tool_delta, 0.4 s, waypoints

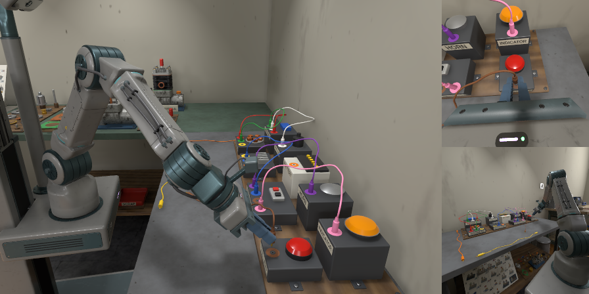R 96 401 517, 70 71 3, 4 -1 -100, 10. Camera 495, 0 37 93, 100 0 0

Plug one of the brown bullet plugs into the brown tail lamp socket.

R495500509500502500490
